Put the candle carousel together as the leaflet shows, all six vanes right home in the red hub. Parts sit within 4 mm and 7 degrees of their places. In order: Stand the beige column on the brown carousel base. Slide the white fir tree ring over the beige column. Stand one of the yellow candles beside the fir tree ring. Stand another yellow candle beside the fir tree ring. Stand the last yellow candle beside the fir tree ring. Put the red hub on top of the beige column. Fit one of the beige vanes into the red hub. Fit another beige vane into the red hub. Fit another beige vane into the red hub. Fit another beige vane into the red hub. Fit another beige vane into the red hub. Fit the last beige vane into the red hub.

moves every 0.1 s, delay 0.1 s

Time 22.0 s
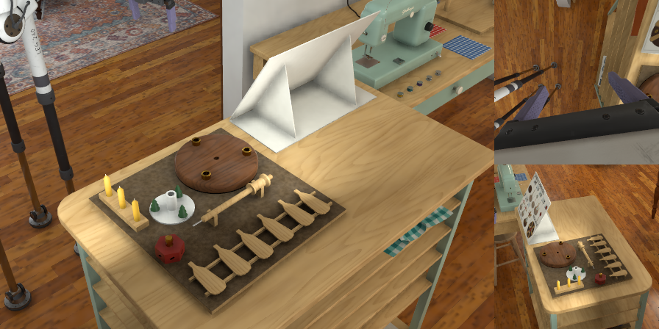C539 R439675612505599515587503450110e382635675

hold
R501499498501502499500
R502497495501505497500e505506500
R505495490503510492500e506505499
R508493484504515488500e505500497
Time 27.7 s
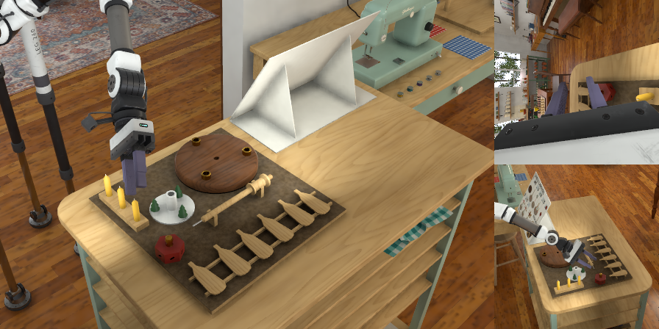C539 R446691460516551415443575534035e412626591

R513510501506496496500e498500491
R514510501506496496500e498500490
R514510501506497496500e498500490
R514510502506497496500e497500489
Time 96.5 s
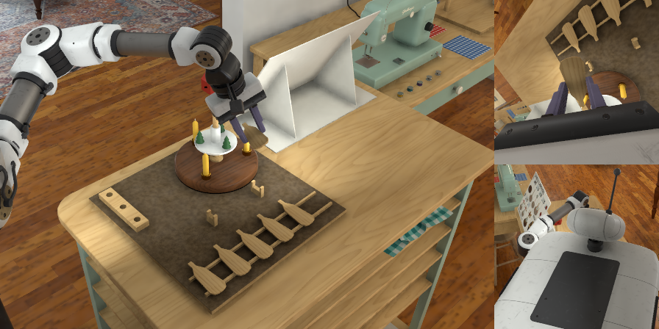C539 R503681499539592507416538462034e398646518

R467467512503509491500
R477479516501506494500
R485490519500503497500
R492497516500501499500
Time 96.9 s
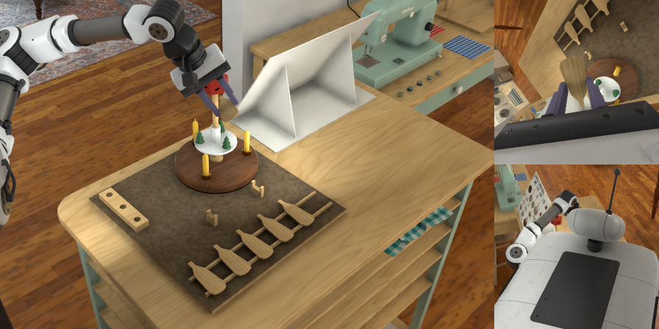C539 R491669505550586505417549474034e378648520

R497500511
R499500506
hold
hold
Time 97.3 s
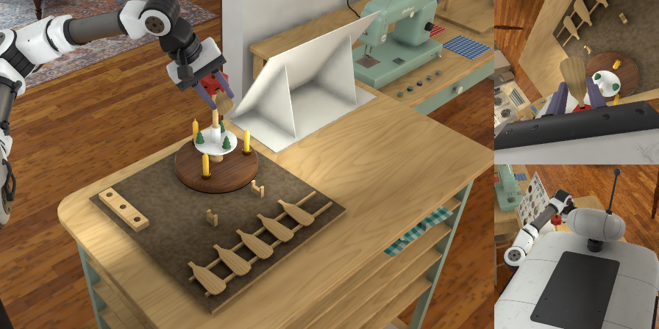C539 R489668509550586504417550474034e376650520

hold
R500499500
hold
R500499501
R499500502
R499500503
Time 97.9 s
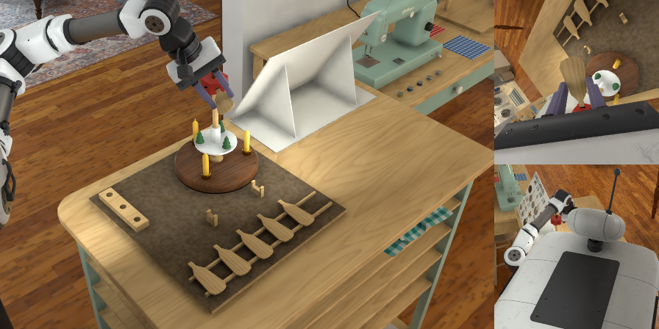C539 R489668509550586504417550474034e376650520

R499501504
R499501506
R498501507
R498501506
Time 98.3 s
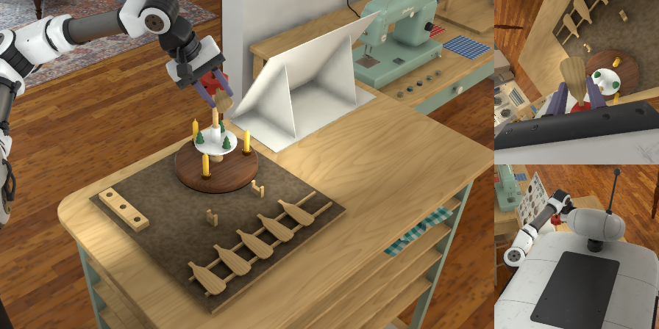C539 R489668511550586504417550474034e375650520

R499501505
R499501505
R499501504
hold
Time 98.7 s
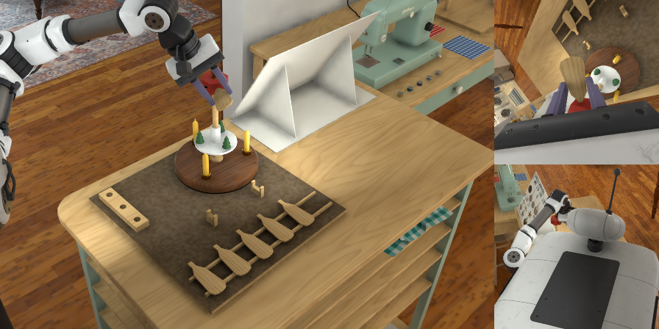C539 R488669513550586504417550474034e374651521

hold
hold
R502500501500496500500
R504500503500491500500
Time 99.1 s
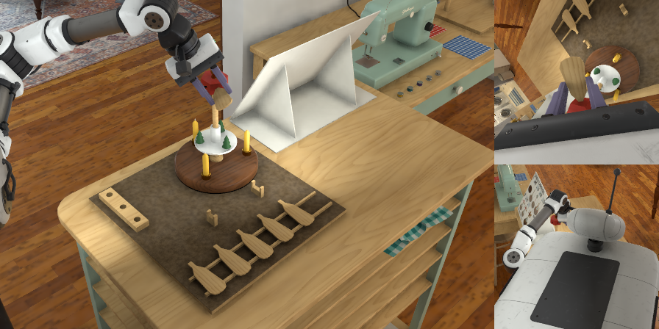C539 R488669514550586505417550474034e374651521

R509500504500483500500
R512500506500475500500
R514500509501469500500
R515500512501466500500
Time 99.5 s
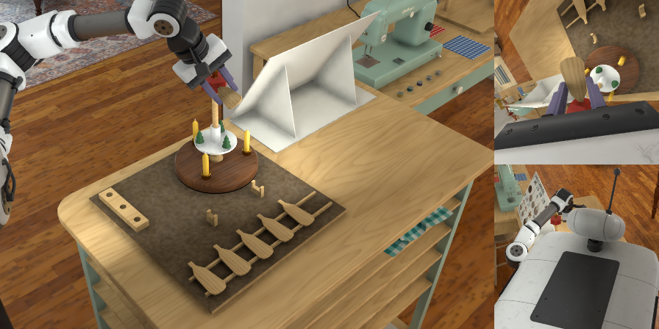C539 R492669516547586519428549451034e377645519

R514500513500465500500e533489496
R512499514500465500500e536497497
R509500515500468500500e535503498
R506500513501472500500e531502497
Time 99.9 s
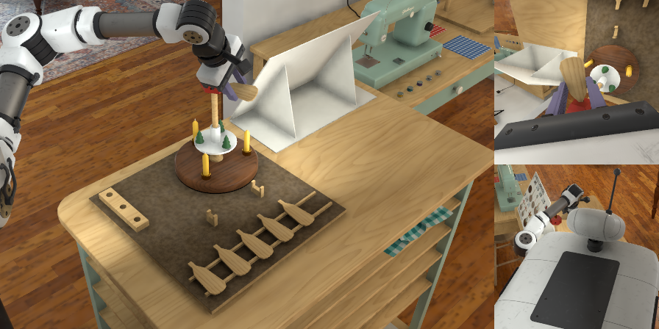C539 R498669521531586539462549422034e391639517

R504501510501479500500
R503500506501487500500
R501500503500494500500
hold
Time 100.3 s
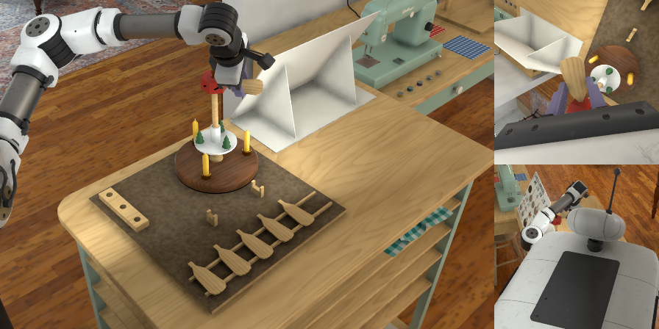C539 R499669525520586547484550415034e400638515

hold
hold
R500499500500500500512
hold
hold
